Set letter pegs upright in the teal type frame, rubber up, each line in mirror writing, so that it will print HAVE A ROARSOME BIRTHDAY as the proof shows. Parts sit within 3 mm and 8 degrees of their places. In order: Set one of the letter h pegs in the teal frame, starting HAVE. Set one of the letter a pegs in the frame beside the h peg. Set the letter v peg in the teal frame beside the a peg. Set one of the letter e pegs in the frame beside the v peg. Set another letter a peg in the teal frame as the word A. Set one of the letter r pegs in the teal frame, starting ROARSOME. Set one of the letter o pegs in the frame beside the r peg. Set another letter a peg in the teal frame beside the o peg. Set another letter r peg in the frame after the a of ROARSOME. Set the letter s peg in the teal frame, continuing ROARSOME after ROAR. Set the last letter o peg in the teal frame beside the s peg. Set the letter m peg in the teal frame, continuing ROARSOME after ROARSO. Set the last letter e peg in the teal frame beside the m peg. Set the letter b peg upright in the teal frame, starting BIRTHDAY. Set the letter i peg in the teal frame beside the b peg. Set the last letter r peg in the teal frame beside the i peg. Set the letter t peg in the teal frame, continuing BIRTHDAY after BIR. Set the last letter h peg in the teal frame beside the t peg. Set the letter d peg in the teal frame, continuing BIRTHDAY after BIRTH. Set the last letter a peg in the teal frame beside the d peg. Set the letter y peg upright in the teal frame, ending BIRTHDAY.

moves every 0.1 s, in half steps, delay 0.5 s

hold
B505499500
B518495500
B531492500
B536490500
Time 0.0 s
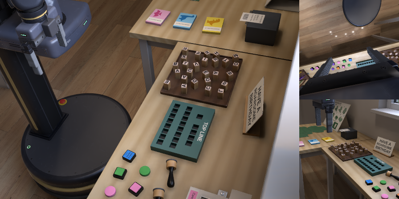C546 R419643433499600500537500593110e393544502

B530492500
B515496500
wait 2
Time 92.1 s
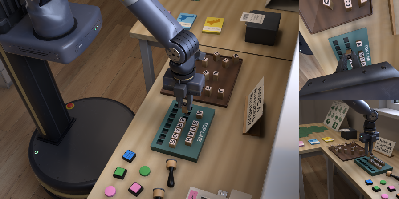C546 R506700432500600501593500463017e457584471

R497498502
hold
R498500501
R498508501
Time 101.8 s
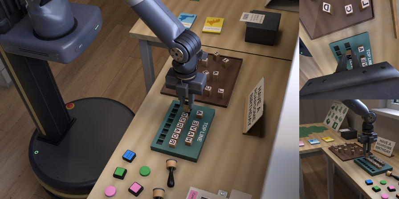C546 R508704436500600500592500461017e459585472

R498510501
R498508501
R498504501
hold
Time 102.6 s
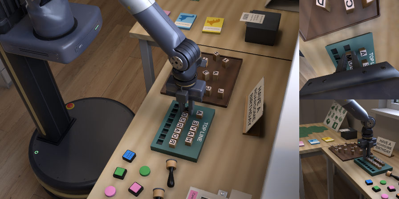C546 R508710436500600500593500462017e461589471

hold
hold
R497488499
R498474501
R500458504500498500500
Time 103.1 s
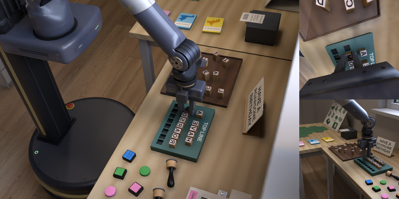C546 R508711436500600500593500462026e462590471

R506450515500492500500
R516464539500478500500
R527484566500462500500
R541496594500444500500
R550498614500432500500
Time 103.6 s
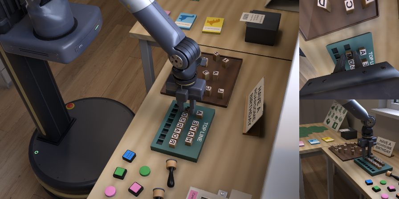C546 R508708436500600500593500462026e461588471

R553500622500428500500
R552500620500430500500
R541506599500442500500
R529514569500458500500
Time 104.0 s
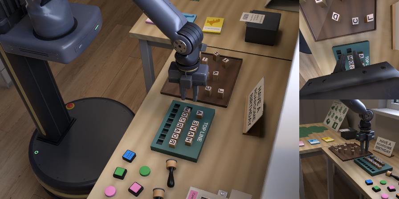C546 R512701444500600500597500477026e461583477

R515518538502476499500
R506516515
R500510504502498499500
R498504501
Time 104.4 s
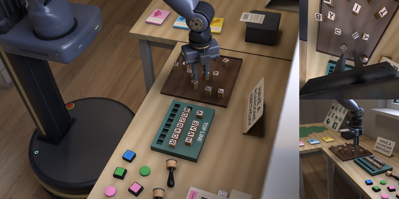C546 R523701469500600500596500529026e468582491

hold
hold
hold
hold
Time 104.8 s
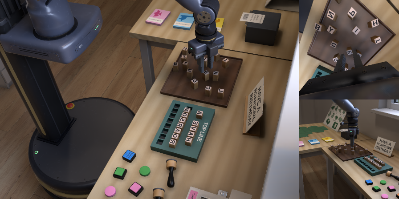C546 R528705479500600500588500548026e471585496

R498498497
hold
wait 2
R498506501
R498514501
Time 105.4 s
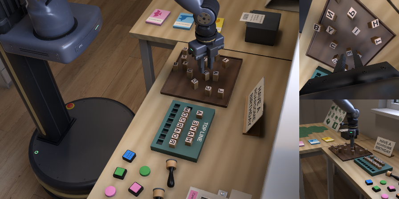C546 R528705479500600500588500548026e472585496

R497520499
R497520499
R497518499
R500512500499500498474
R498506501
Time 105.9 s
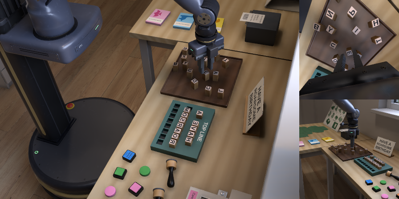C546 R528706479500600500588500548026e472586496

hold
hold
R497498499
R497490499
